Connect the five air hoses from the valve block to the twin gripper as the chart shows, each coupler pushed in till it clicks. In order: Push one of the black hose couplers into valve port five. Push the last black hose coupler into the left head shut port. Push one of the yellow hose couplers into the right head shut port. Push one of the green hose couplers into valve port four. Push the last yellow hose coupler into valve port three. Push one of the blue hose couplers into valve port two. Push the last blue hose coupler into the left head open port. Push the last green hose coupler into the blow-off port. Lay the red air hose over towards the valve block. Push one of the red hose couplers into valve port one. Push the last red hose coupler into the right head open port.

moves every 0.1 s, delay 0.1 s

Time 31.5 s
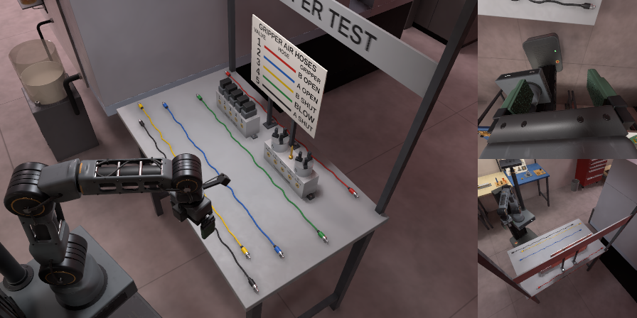C548 R468724393499600500574500433094e384676384

hold
R500498500
R500491500e500491500
R500483500e500482500
R500477500e500478500
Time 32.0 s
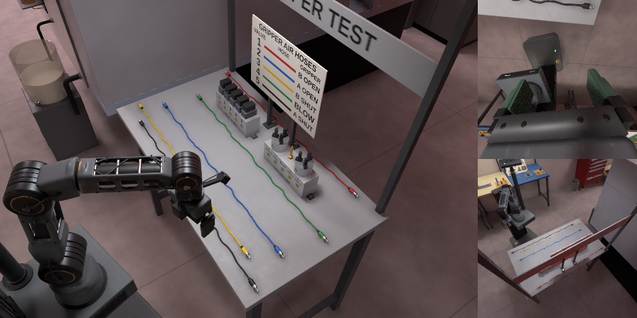C548 R468720393500600500574500433094e384672384

R500474500e500479500
R500475500e500479500
R500479500e500479500
R500480500e500479500
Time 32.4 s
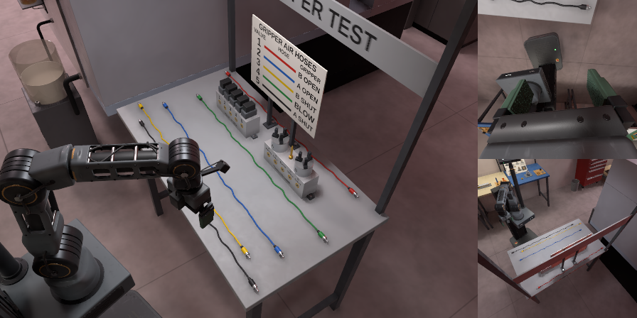C548 R468708393500600500574500433094e384662384

R500480500e500480500
R500482500e500480500
R500488500e500481500
hold
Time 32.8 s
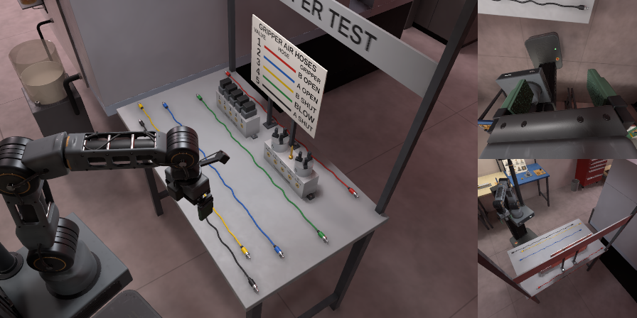C548 R468702393499600500574500433094e384654384

hold
hold
hold
hold
B501500501
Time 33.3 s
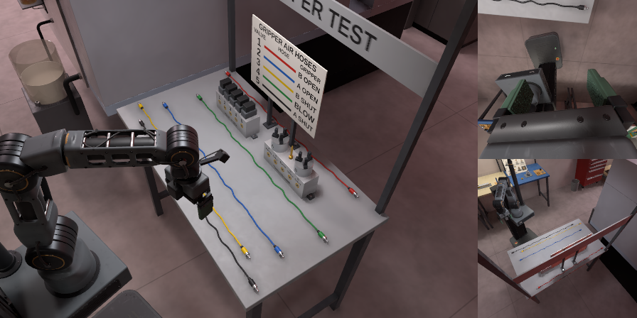C548 R468702393499600500574500433094e384653384

B508500504
B520500510
B533501517
B543501523
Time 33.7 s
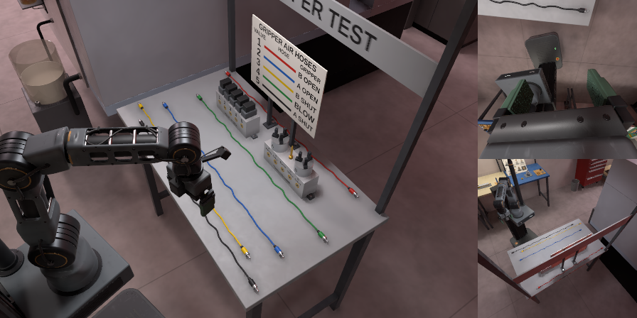C548 R471702399500600500576500434094e389653391

B551501526
B558502529
R501500502 B562502532
B564502532
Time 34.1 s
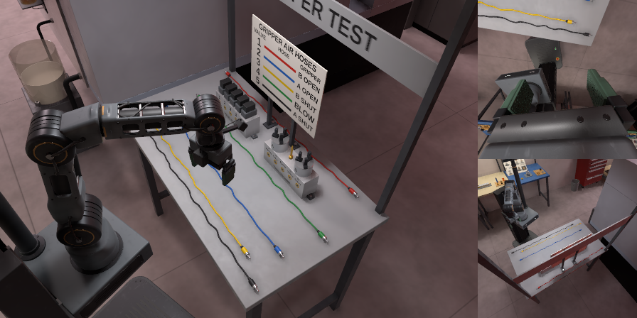C548 R486702431500600500582500442094e403653412

B562502530
B557502529
B549501525
B541501520
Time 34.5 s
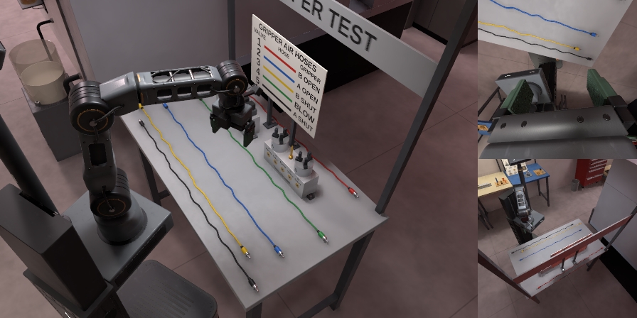C548 R495702458499600499586500449094e416653434

B531501515
B519500509
hold
R499499497
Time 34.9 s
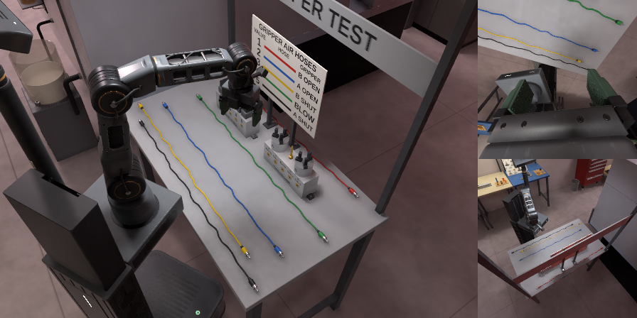C548 R499702472499600499588500452094e420653442

hold
hold
hold
hold
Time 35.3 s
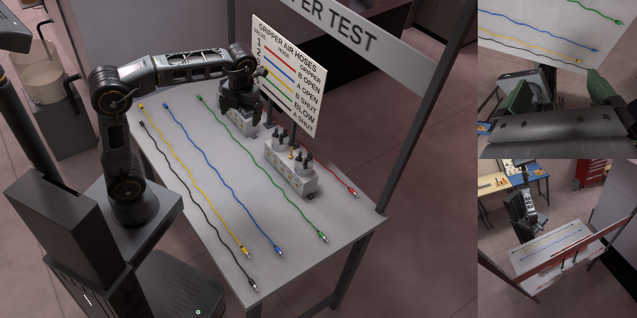C548 R499702471500600500588500452094e420653442

R494510508501498500460 B500500500
R488520517502496499460
R483528524503494498460
R480534528503493498500
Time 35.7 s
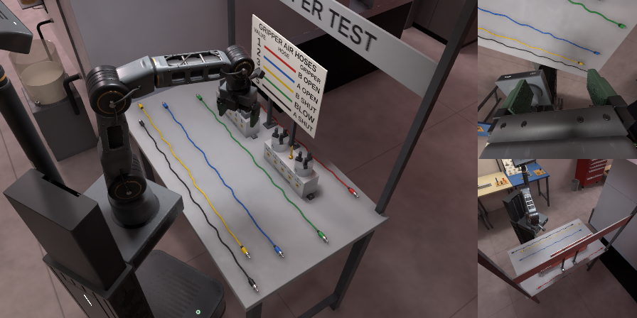C548 R495710477501600502590500457094e417653442

R478538530504492499500
R478537531504492499500
R478537531504492499500
R478537530504492499460
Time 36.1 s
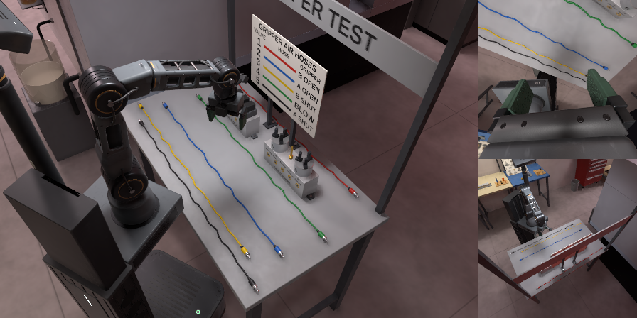C548 R485727491502600507595500469083e416653442

R478537531505492499460
R477536531505492499460
R475534532504492499468
R473532533503491499500
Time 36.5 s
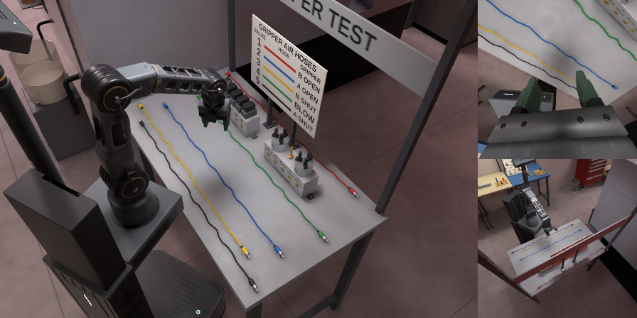C548 R476741502503599513598500479051e419653446

R470529534503490500500
R468525535503490500500
R466521535502490500500
R464518536501490500500
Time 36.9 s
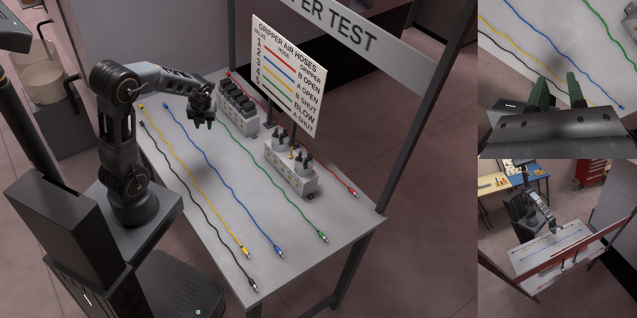C548 R461754519501599517600500495033e422655454

R463515536501490501500
R462514536501489501500
R462514536500489500500
R463513536500489500500
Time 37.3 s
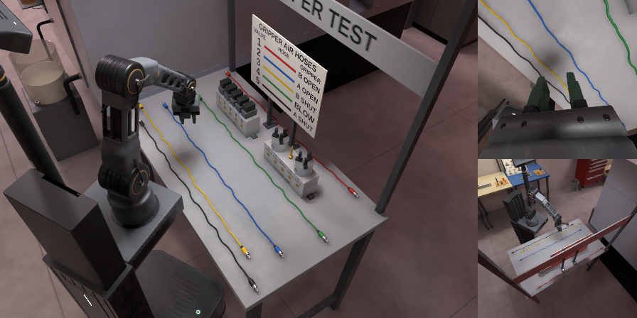C548 R446760532499599517600500509033e422658465

R462513536501489501500
R462514536501490501500
R462514536501490500500
R462513536500489500500
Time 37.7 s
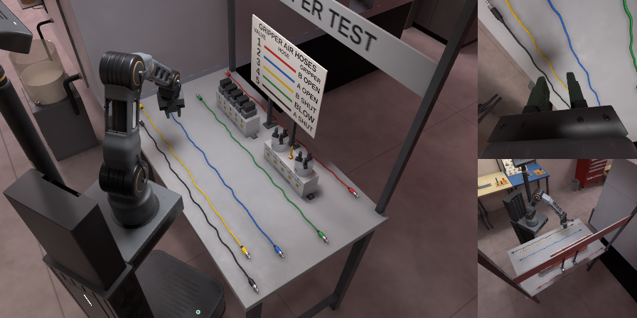C548 R428767550496599517596500527033e418663478

R462513536500489501500
R463514536501489501500
R463514536501489500500
R463513535500490500500
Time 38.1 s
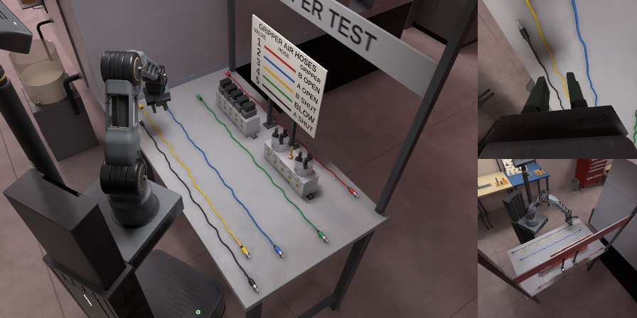C548 R413772563493599516591500540033e413672491

R468511530500491501500
R476508523501493501500
R487504513
hold
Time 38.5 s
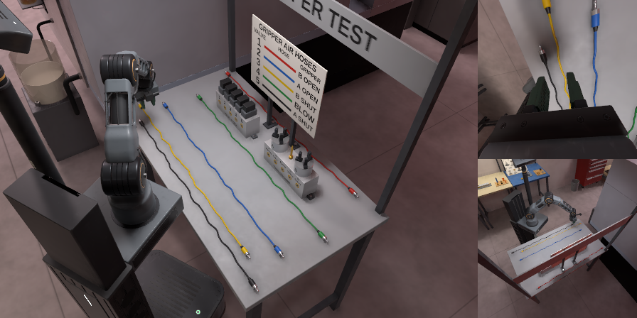C548 R400777575491599515586500551033e408679498

hold
hold
hold
R497509498500499500490
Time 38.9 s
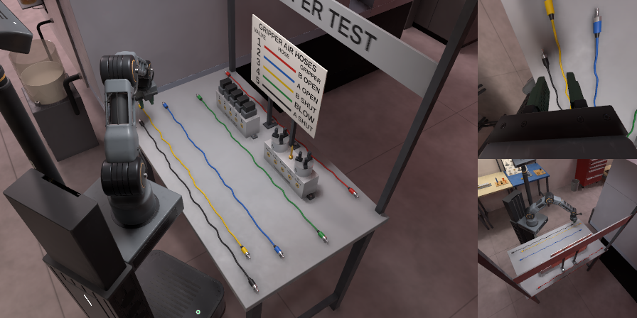C548 R400777575491598515586500551033e408679498

R492518496500498500500
R487527493500498500500
R486530492500498499500
R488527492500498499500
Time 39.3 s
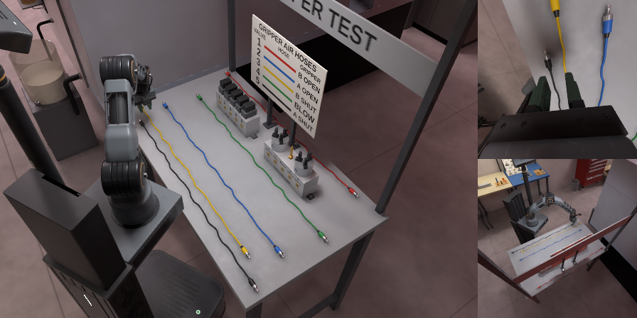C548 R396787572491599514585500553023e406683501

R490521494500498500500
R494512497
hold
hold
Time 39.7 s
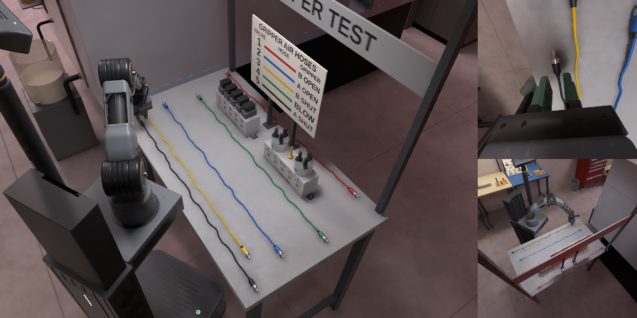C548 R393793571491599514584500555023e404686503

hold
hold
R501508498
R502517497500501500500
R502521497
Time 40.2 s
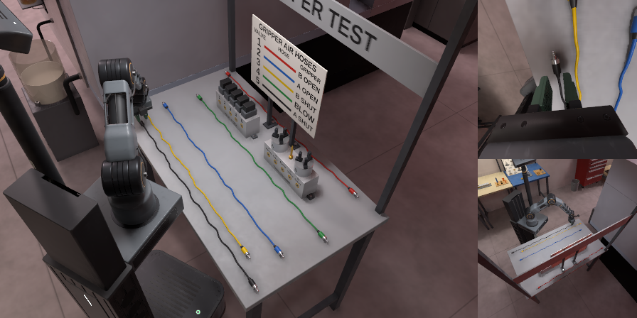C548 R393796570491599514584500555023e404687504

R501520498500501501500
R500516499
R500512500
R500508500
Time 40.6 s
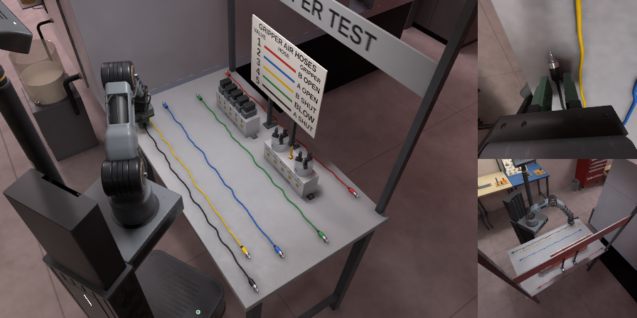C548 R393803570490598514584501554023e404692507

R500506500
R500503500
R500502500500500500478
hold
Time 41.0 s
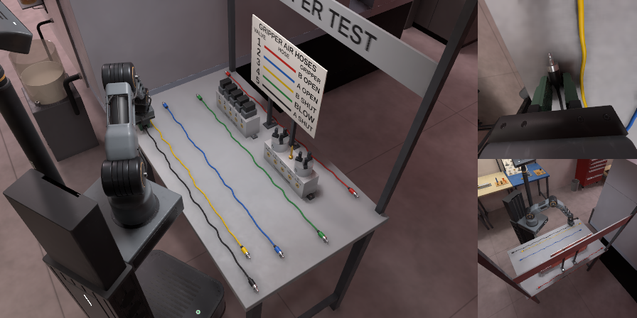C548 R393805570490598514584500554022e404692507

hold
hold
R499502499500500500500
hold
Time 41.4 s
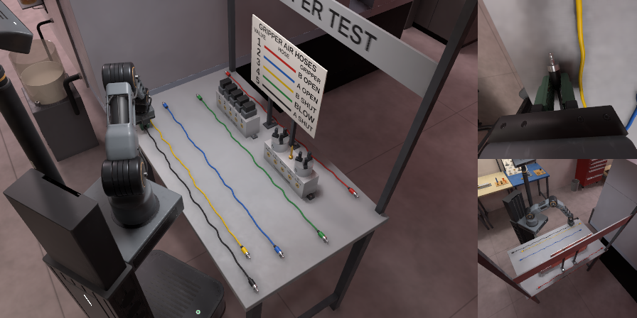C548 R394805570491598515584500554016e404692507

hold
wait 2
R502489500
R507476501500501500500
R520468505500505500500
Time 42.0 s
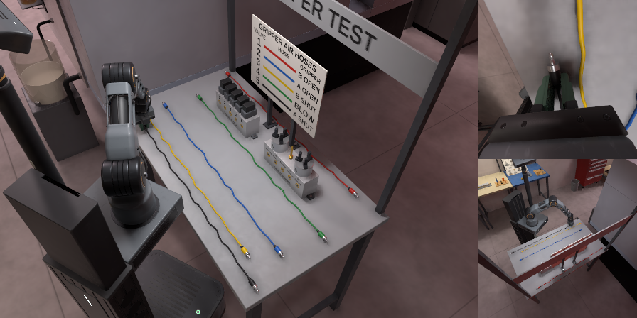C548 R395800570491598515585500553016e405689505

R532470509500510500500
R540479513500514500500
R544487514500517500500
R546492515500518500500
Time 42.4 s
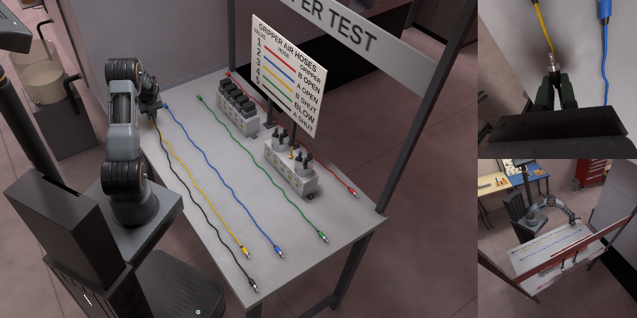C548 R409791574493598516592500539016e413686503

R546493515500518500500
R545493515500518500500
R545493514500517500500
R544494512500517499500
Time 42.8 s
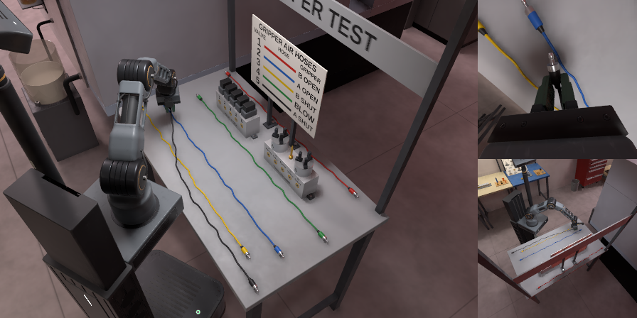C548 R431787582498598517600501509016e422689505

R543494510500518499500
R541494504500518500500
R539495498500518500500
R537497492500518500500
